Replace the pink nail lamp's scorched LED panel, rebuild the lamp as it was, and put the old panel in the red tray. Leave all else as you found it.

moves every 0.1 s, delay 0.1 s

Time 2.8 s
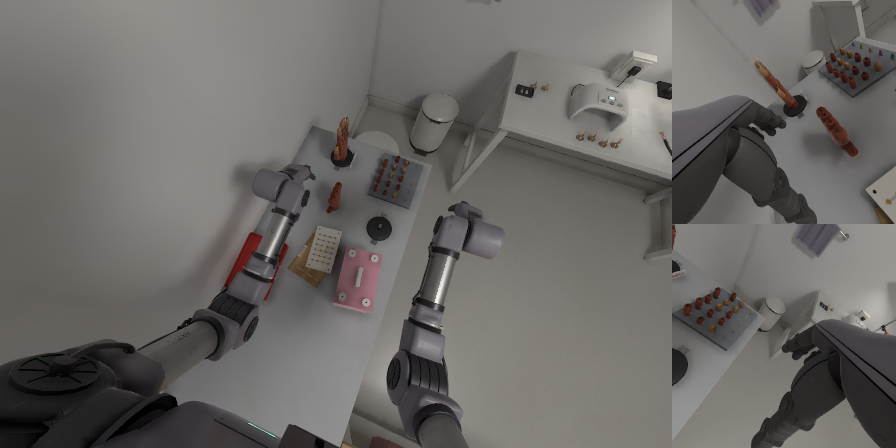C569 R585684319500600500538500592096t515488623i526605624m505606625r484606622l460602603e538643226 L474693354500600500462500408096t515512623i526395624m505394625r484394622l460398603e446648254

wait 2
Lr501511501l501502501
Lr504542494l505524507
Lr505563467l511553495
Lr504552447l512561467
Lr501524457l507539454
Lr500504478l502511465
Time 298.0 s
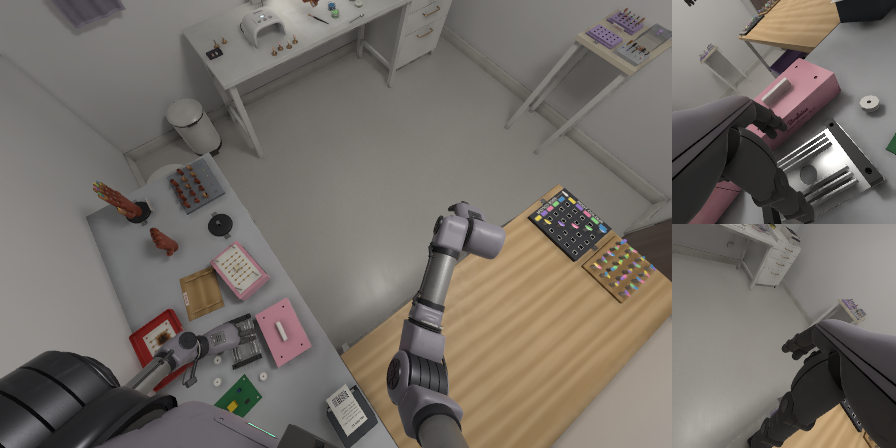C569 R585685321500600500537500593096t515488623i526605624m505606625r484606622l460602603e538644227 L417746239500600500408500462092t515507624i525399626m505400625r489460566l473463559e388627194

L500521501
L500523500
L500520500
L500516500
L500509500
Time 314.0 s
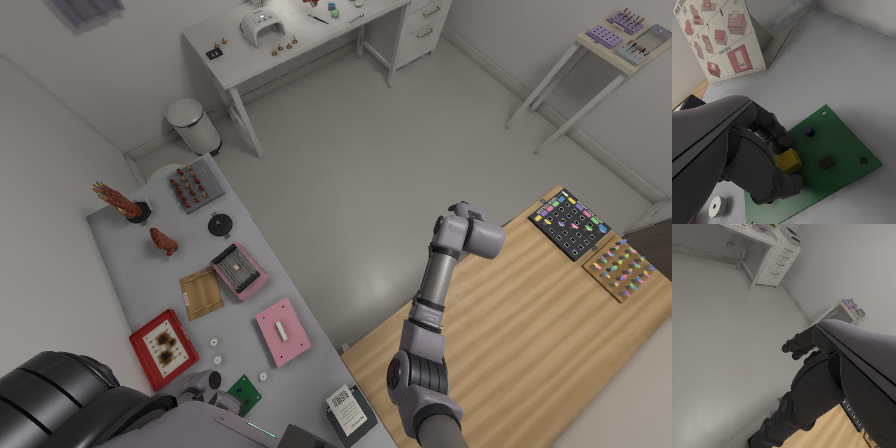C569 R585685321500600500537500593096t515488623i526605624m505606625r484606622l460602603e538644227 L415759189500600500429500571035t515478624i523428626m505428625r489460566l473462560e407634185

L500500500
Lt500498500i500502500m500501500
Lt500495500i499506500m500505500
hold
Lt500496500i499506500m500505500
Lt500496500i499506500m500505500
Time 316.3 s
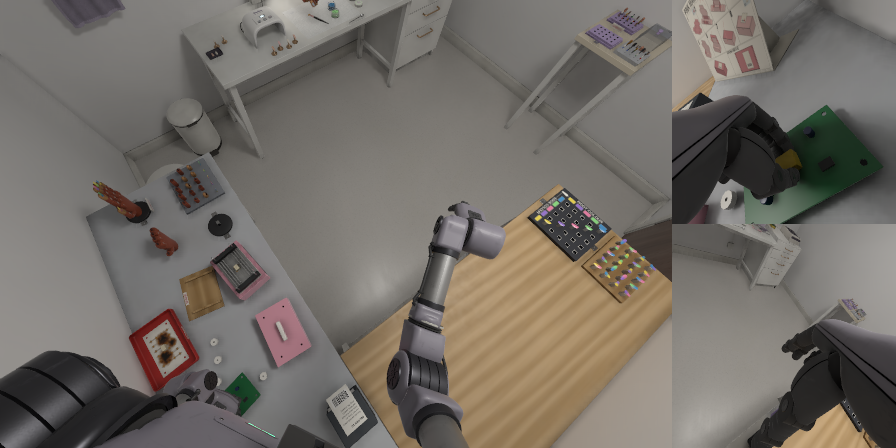C569 R585685320500600500537500593096t515488623i526605624m505606625r484606622l460602603e538643227 L415754192500600500426500567017t515470624i522438625m505438625r488459557l473461553e403630183

L498479542500484500500
L498480542500483500500r500499499l500499499
L498479543500482500500
L497479543500482500500
L498480542500483499500
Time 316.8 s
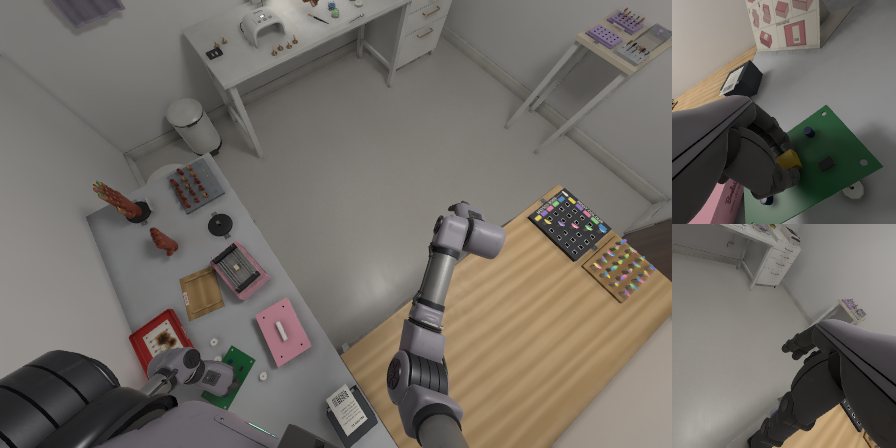C569 R585685321500600500537500593096t515488623i526605624m505606625r484606622l460602603e538644227 L414742214499600500409500542017t515470624i522438625m505438625r488457556l472460551e388624188

L498480543501484499500
L498479543501483500500
L498479543500483500500
L498480541500484500500
L498483538501485500500
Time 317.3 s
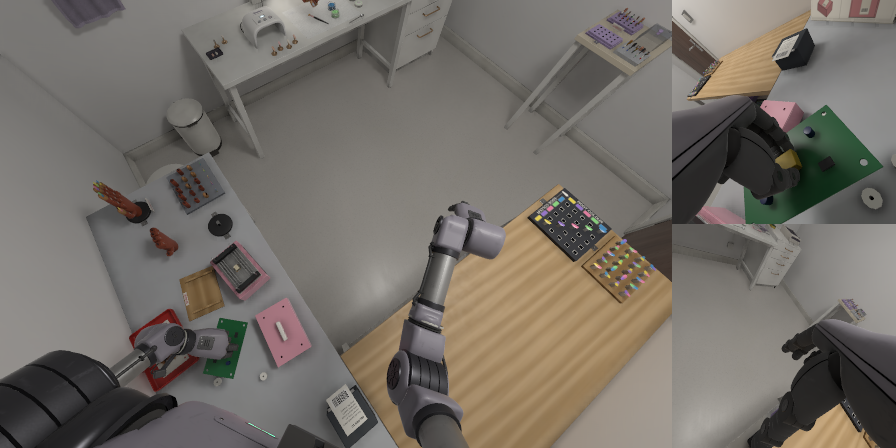C569 R585685321500600500537500593096t515488623i526605624m505606625r484606622l460602603e538644227 L413731237500600499401500511017t515470624i522438625m505438625r488457556l472460551e375617198

L498487532501487500500
L499492524500490500500
L499497519500492500500
L499500521501492500500
L498500527501490500500
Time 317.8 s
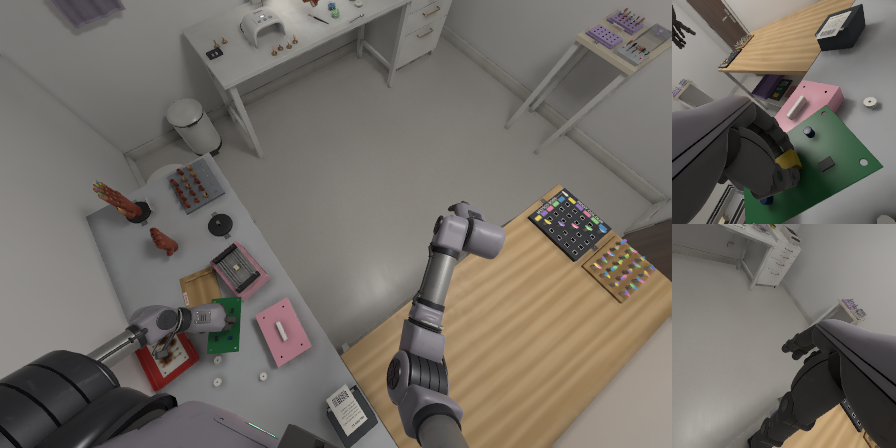C569 R585685321500600500537500593096t515488623i526605624m505606625r484606622l460602603e538644227 L412725253500600499401500489017t515470624i522438625m505438625r488457556l472460551e369613206

L498500535500486500500
L498500542500483500500
L498499544500482500500
L497499544501482500500
L498500545501482500500
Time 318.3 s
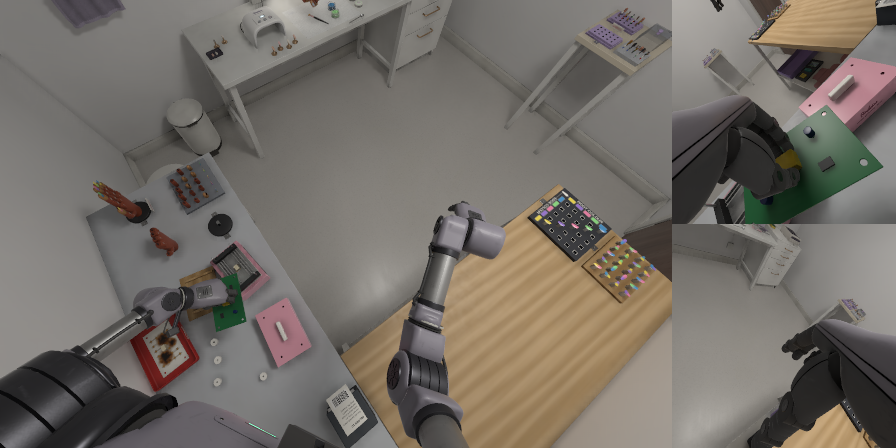C569 R585685321500600500537500593096t515488623i526605624m505606625r484606622l460602603e538644227 L411725272500600499407500464017t515470624i522438625m505438625r488457556l472460551e370618213

L498500545500482500500
L498500544500483501500
L498500539501485501500
L499500530501488500500
L499500520500492500500
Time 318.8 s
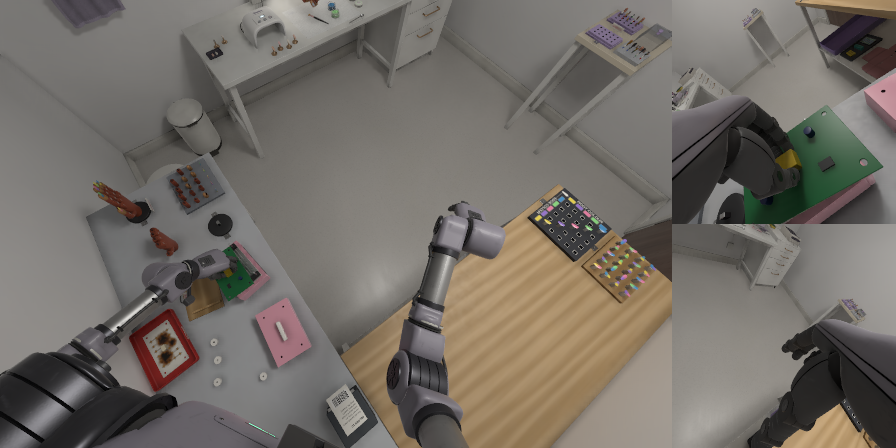C569 R585685321500600500537500593096t515488623i526605624m505606625r484606622l460602603e538644227 L409725296500600499423500436017t515470624i522438625m505438625r488457556l472460551e376626220

L499500510500496501500
hold
hold
hold
hold
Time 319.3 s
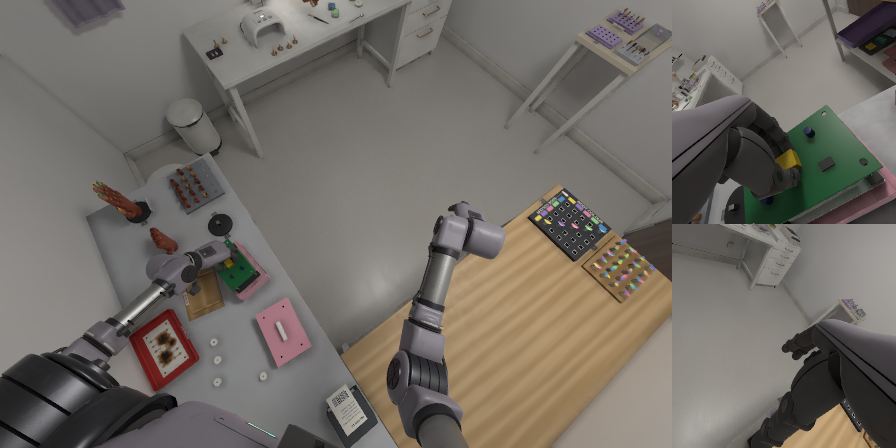C569 R584685321500600500537500593096t515488623i526605624m505606625r484606622l460602603e538644227 L409725301500600499428499430017t515470624i522438625m505438625r488457556l472460551e378629222

hold
hold
L500500499
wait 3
L501504501501499500500
L501508501
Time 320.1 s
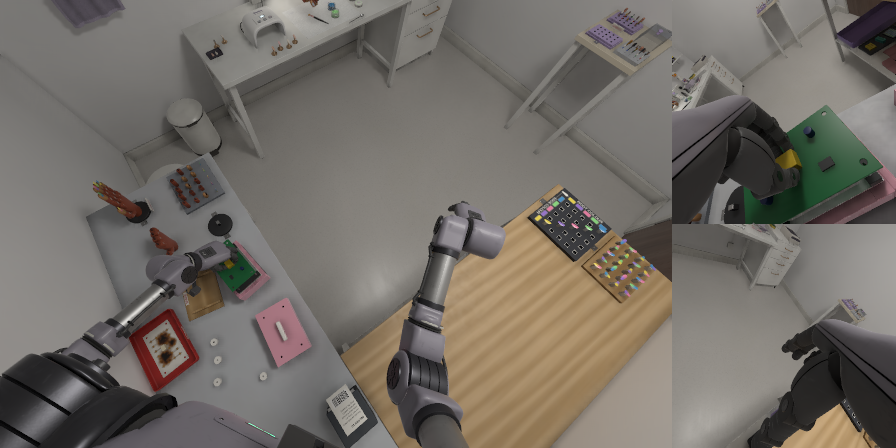C569 R585685321500600500537500593096t515488623i526605624m505606625r484606622l460602603e538644227 L409725301500600500428499430017t515470624i522438625m505438625r488457556l472460551e378629222

L501508500
L500506501
L500506500
L500506500
L499505501
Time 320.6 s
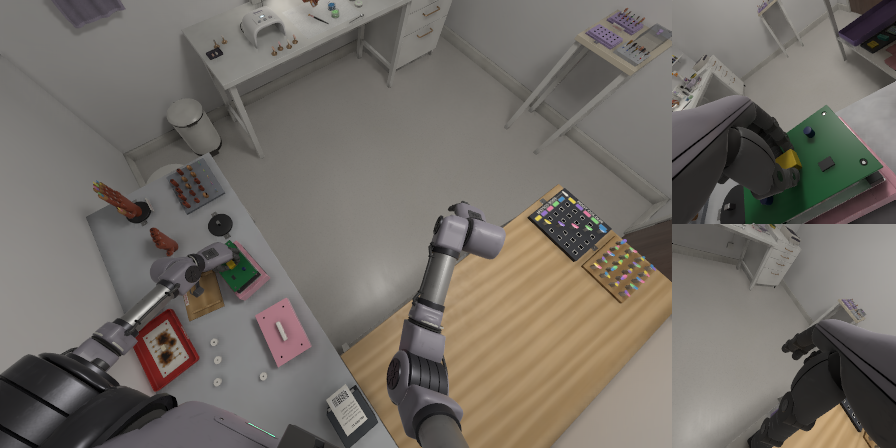C569 R585685321500600500537500593096t515488623i526605624m505606625r484606622l460602603e538644227 L410729301500600500429500430017t515470624i522438625m505438625r488457556l472460551e381631222

L499503502
L499501500
L499501498
L500501498
L502501499
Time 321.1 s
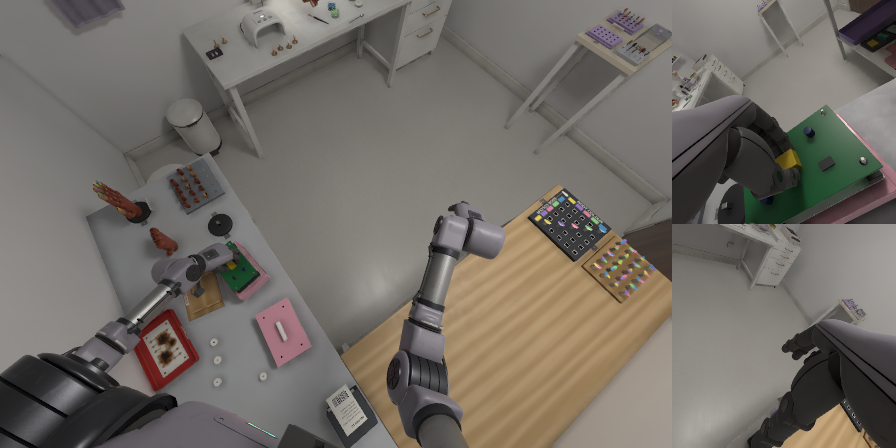C569 R585685321500600500537500593096t515488623i526605624m505606625r484606622l460602603e538644227 L409730301500600500429500430017t515470624i522438625m505438625r488457556l472460551e382632222

L502500500
L501500502
L500500502
L498501501
L498501499
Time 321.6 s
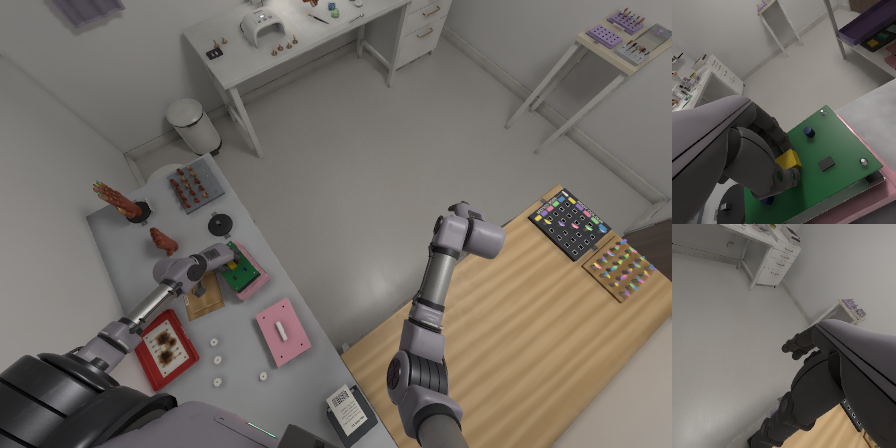C569 R585685321500600500537500593096t515488623i526605624m505606625r484606622l460602603e538644227 L410731301500600500429500430017t515470624i522438625m505438625r488457556l472460551e383633222

L499500498
L501500498
hold
L501502500t503486496i499508498m500507497
L500502501
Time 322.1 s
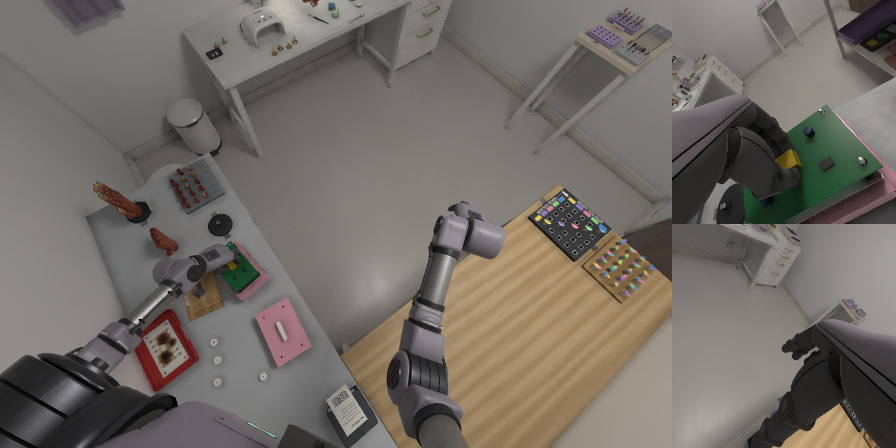C569 R585685321500600500537500593096t515488623i526605624m505606625r484606622l460602603e538644227 L409731301500600500429500430017t515470624i522438625m505438625r488457556l472460551e383633222

hold
hold
hold
L499505500499500499500
L499510500499501498500
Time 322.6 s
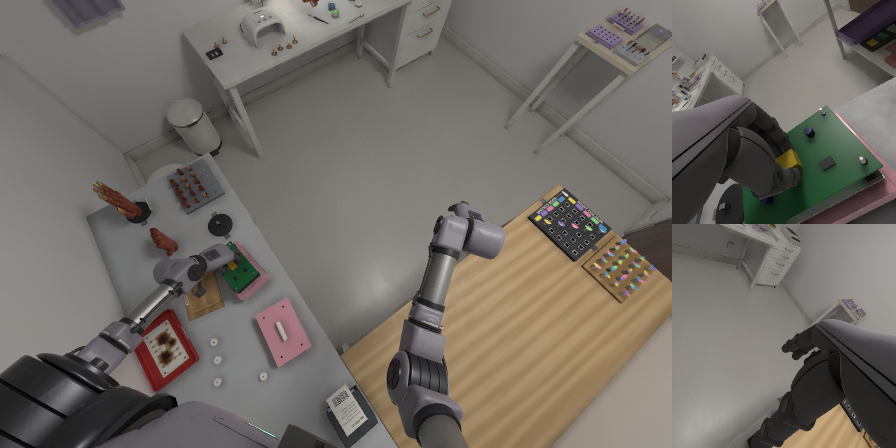C569 R585685321500600500537500593096t515488623i526605624m505606625r484606622l460602603e538644227 L409732301500600500429500430017t516470624i522438626m505438625r488457556l472460551e383633222

L500511501
L500509501499500499500
L500506500
hold
hold
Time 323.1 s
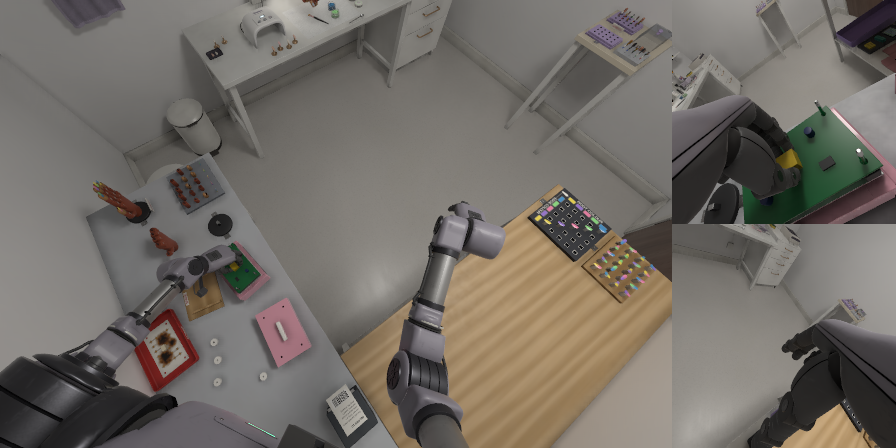C569 R584685321500600500537500593096t515488623i526605624m505606625r484606622l460602603e538644227 L409737301502600499428501430017t516470624i522438626m505438625r488457556l472460551e386636225

Lt501489497i500506498m500505498
Lt500496499i500502499m500502499
Lt500501500i500499500m500499500
hold
Lt500501500i500499500m500499500
Li500499500m500499500
Lt500503500i500497500m500497500
Lt500507500i501492500m500493500r500501503l500501502
Li501492500m500493500r500501505l500501504
Lt500503500r500501505l500501505
Lt500498500i500501500m500501500r500502508l501502507
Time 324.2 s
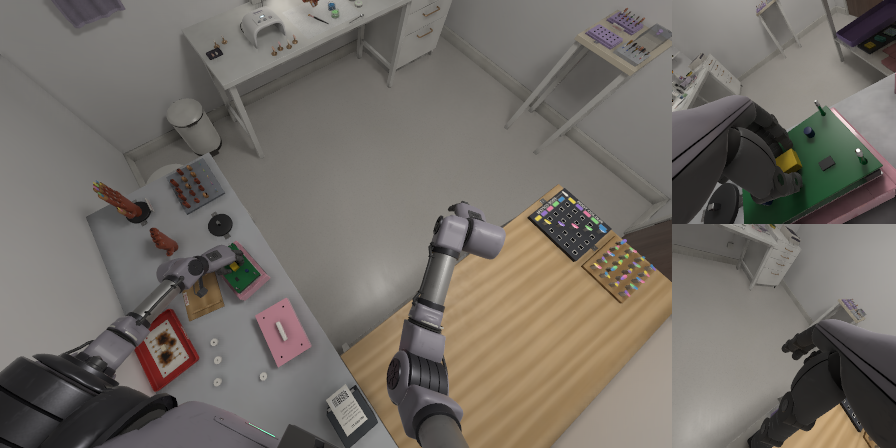C569 R585685321500600500537500593096t515488623i526605624m505606625r484606622l460602603e538644227 L409737301502600499428500430033t515478624i523430626m505431625r488458558l472461553e386636225

L500493500t500493499i500505499
L500483500t499499500i500502499m500500501
L502477497500501500500t499500500m500499500
L507475491t500501500i500499500m500501500
L517481479500503500500m500501500
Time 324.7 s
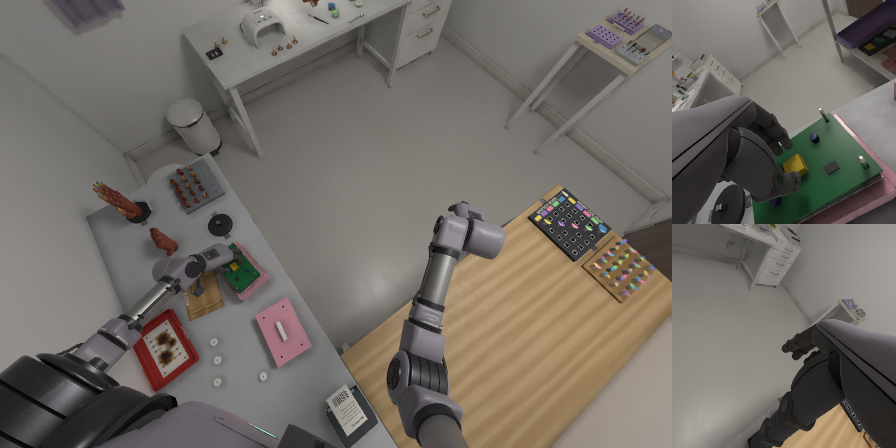C569 R584685321500600500537500593096t515488623i526605624m505606625r484606622l460602603e538644227 L410731301502600499428500431030t515476624i522431625m505430626r489460566l473463559e382632223

L528492466500504500500
L536500458501505500500
L539501453501506500500
L539506452500506500500
L538512454500506500500
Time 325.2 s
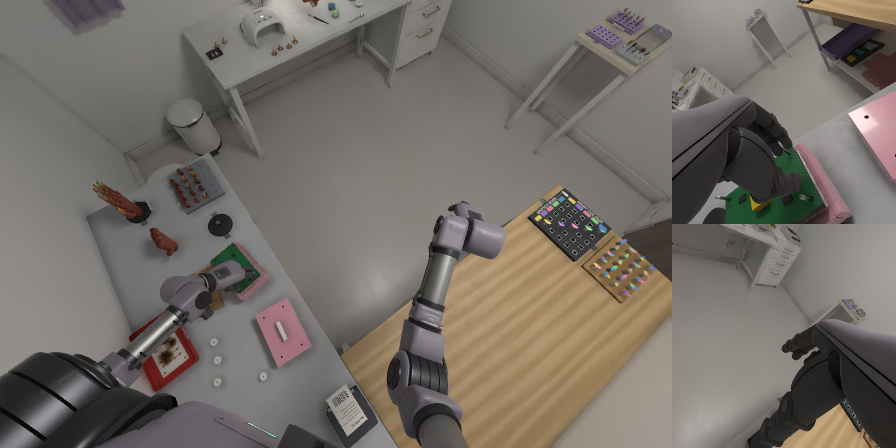C569 R585685321500600500537500593096t515488623i526605624m505606625r484606622l460602603e538644227 L425726283501600500423501436029t515475624i522431625m505431626r489460566l473463559e386631205

L539517454500506500500
L538519454500506500500
L536519456500506500500
L534518458500505501500
L529515465500504500500
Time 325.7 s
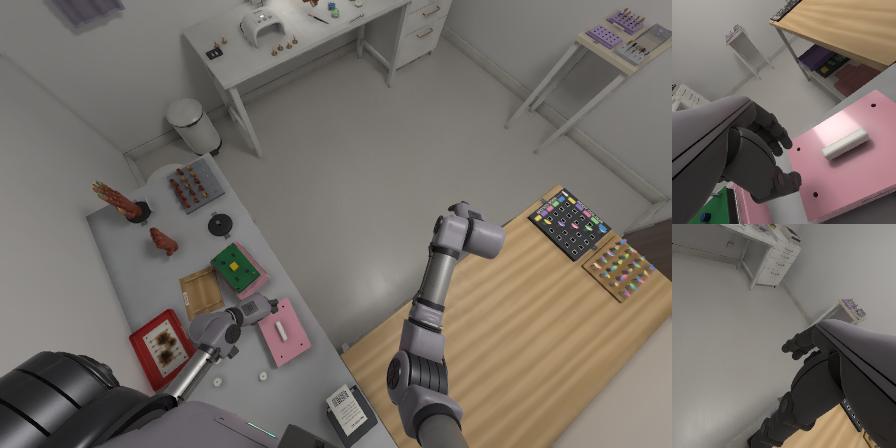C569 R585685321500600500537500593096t515488623i526605624m505606625r484606622l460602603e538644227 L445734259500600500416500445029t515475624i522431625m505431626r489460566l473463559e408635186

L521511475500503500500
L510505488500502500500
hold
L500500500
hold
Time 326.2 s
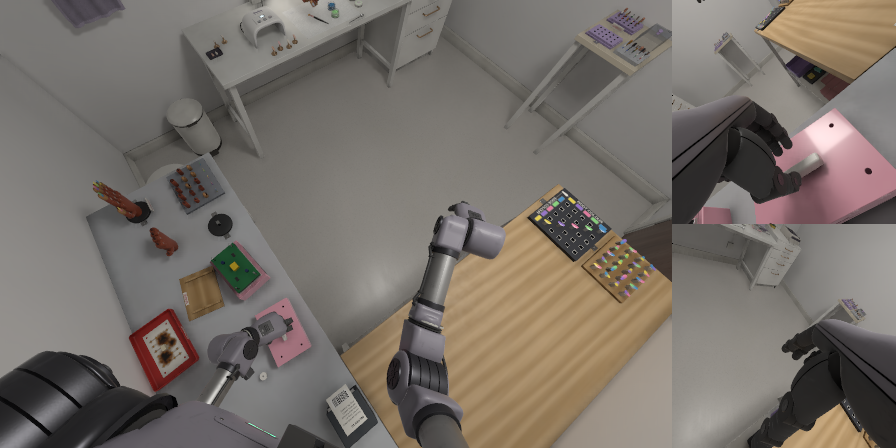C569 R585685321500600500537500593096t515488623i526605624m505606625r484606622l460602603e538644227 L454739247500600500414500449029t515475624i522431625m505431626r489460566l473463559e420635180

hold
L499506500
L499514500
L500518500
L500518501
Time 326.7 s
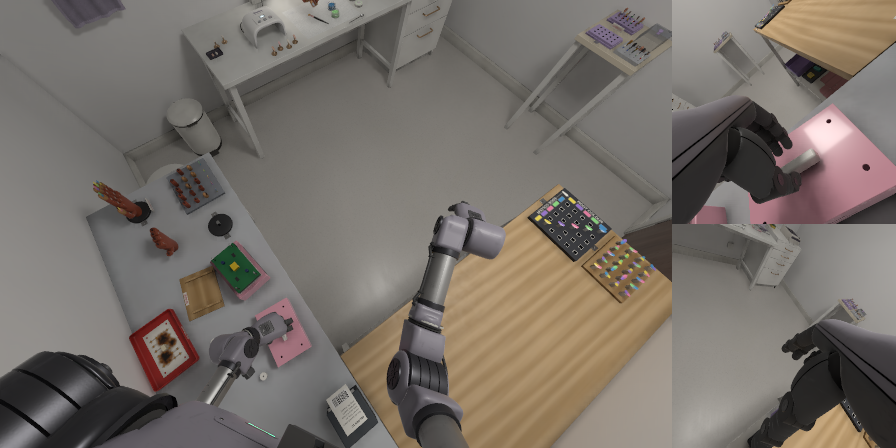C569 R585685321500600500537500593096t515488623i526605624m505606625r484606622l460602603e538644227 L454743247500600500414500449029t515475624i522431625m505431626r489460566l473463559e420636182

L500513500
hold
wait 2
Lt500501501i500499501m500501500
Lt500497501i500503501m500505500
Lt500496500i500504500m500506500
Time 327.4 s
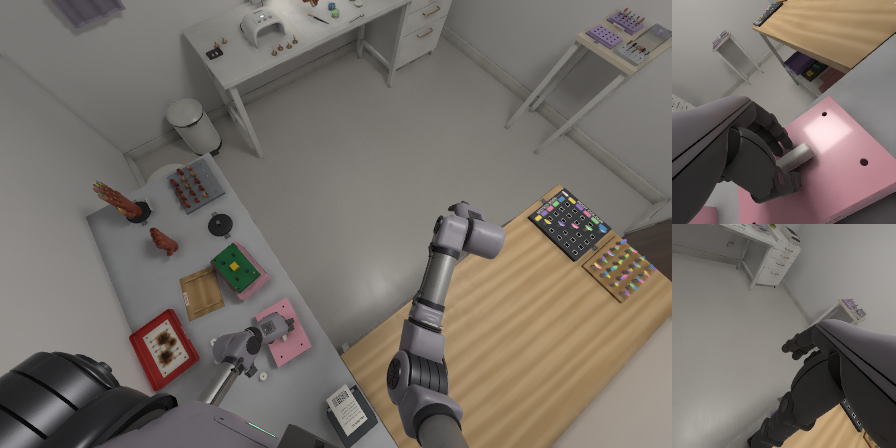C569 R585685321500600500537500593096t515488623i526605624m505606625r484606622l460602603e538644227 L454747247500600500414500449030t515476624i523430626m505432626r489460566l473463559e421639185

Lt500494500i499507500m500506500
Lt500494500i499507500m500506500
Lm500506500
Lt500495500i499507500m500506500
Lt500495500i499507500m500503500
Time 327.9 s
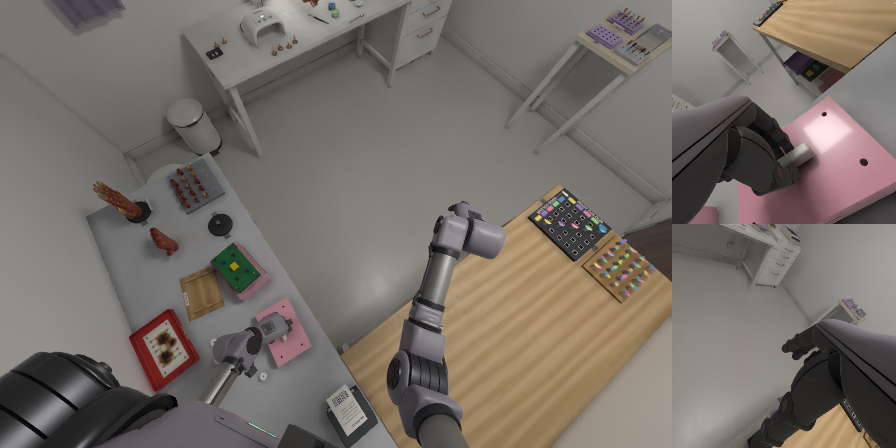C569 R585685321500600500537500593096t515488623i526605624m505606625r484606622l460602603e538644227 L454747247500600500414500449013t515468625i522439626m505441626r489460566l473463559e421639185

Lt500499499i499507499m500500499
Lt500495498i500503498m500503498
Lt501489497i500505498m500506498r500500498l500499498
Lt502483495i500506497m500508497r500500497l500500497
Lt502483495i499508497
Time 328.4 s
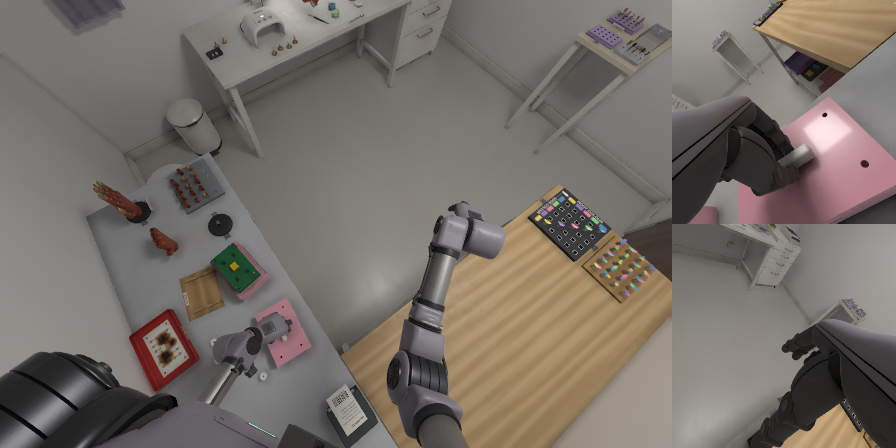C569 R585685321500600500537500593096t515488623i526605624m505606625r484606622l460602603e538644227 L454747247500600500414500449010t515468625i521443626m505443625r489460565l473462558e421639185

Lr500500497l500500498
Lr500500497l500500498
Ll500500498
Lm500508497r500500497l500500498
L499495501
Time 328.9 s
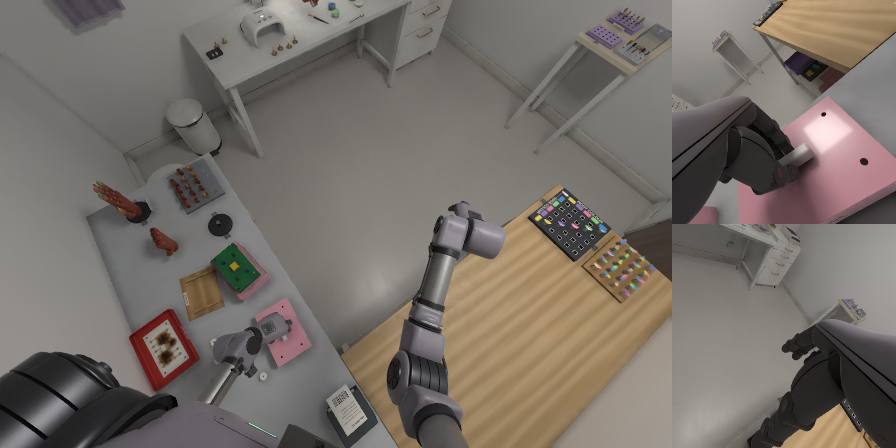C569 R585685321500600500537500593096t515488623i526605624m505606625r484606622l460602603e538644227 L454747247500600500414500449009t515467625i521443625m505443625r489460561l473463555e421639185

L498487502r500499497l500499498
L495476506500499500500
L491468511500498500500
L487462516500498500500r500499498l500499498
L486460518500498500500
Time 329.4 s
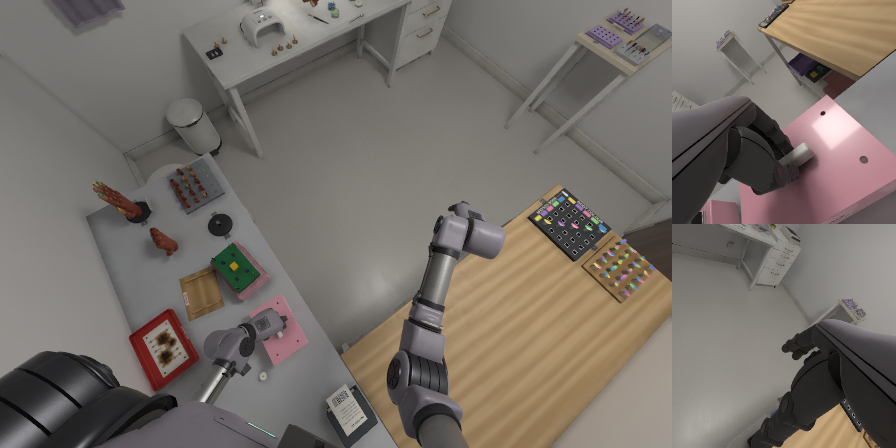C569 R585685321500600500537500593096t515488623i526605624m505606625r484606622l460602603e538644227 L451736251500600500415500448009t515467625i521443625m505443626r488459558l473462553e417635181

L485458518500498500500
L485460517500498500500m500508496r500498499l500499499
L487465516500498500500
L489474515500498500500
L486485518500497500500
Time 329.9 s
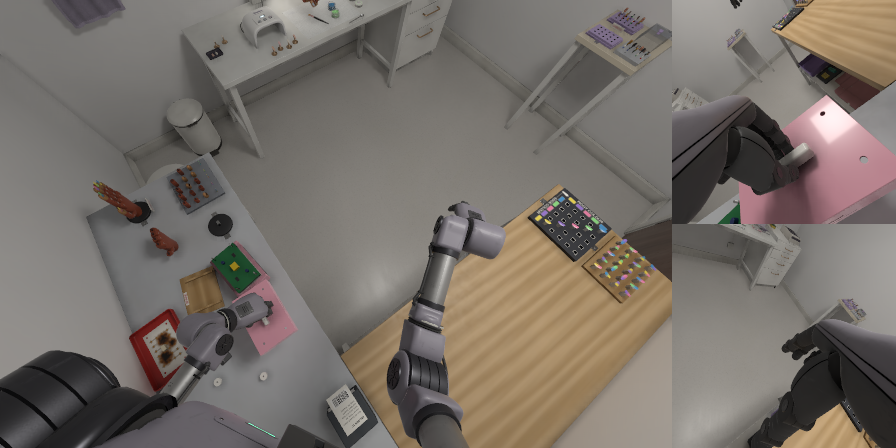C569 R585685321500600500537500593096t515488623i526605624m505606625r484606622l460602603e538644227 L444715260500600500417500444009t515467625i521443625m505443626r488457555l472460551e403629180

L481494523500497500500
L475498530500496500500
L472499535501496500500
L470500536501495500500
L469500538500495500500
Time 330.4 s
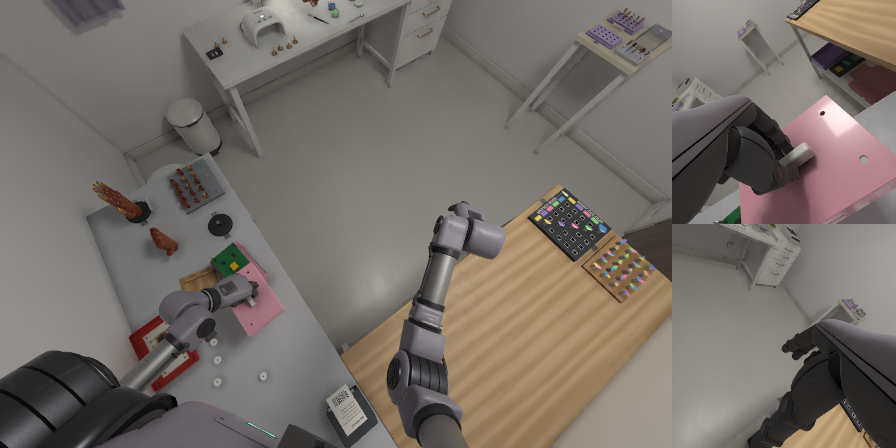C569 R585685320500600500537500593096t515488623i526605624m505606625r484606622l460602603e538644227 L432713275500600500421500439009t515467625i521443625m505443626r488457555l472460550e386626194

L470500536500495500500
L469499537501495500500
L471500535500496500500
L472500534500496501500
L478499528500496501500
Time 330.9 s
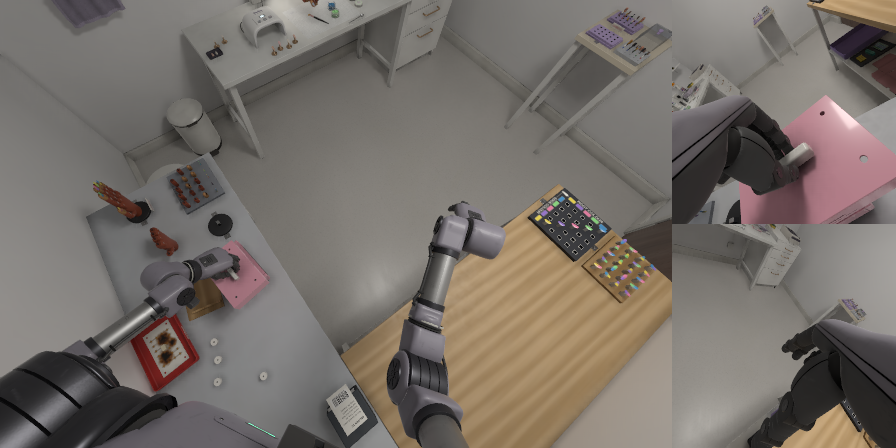C569 R585685321500600500537500593096t515488623i526605624m505606625r484606622l460602603e538644227 L415713294501600500426500432009t515467625i521443625m505443626r488457555l472460550e372621214

L485500518
L491500510501499500500
hold
L499500500
hold
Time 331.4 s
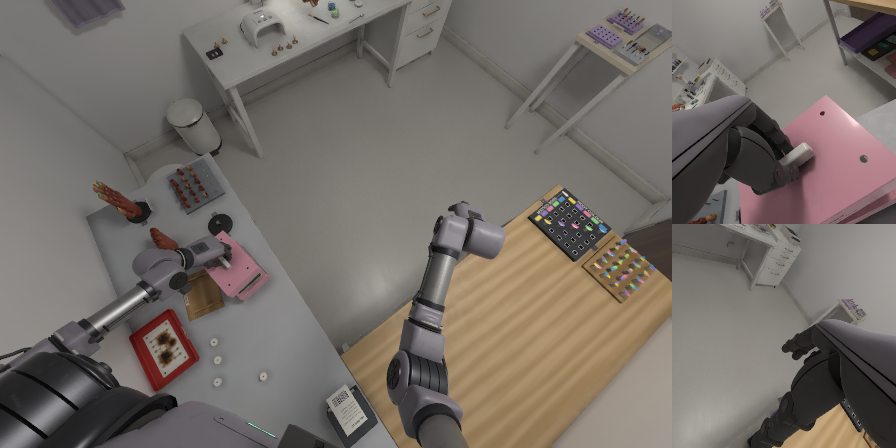C569 R585685321500600500537500593096t515488623i526605624m505606625r484606622l460602603e538644227 L409713301500600500429500430009t515467625i521443625m505443626r488457555l472460550e369619222

hold
L505497504
L512494510501502501500
L516493514501503501500
L516493514501503501500
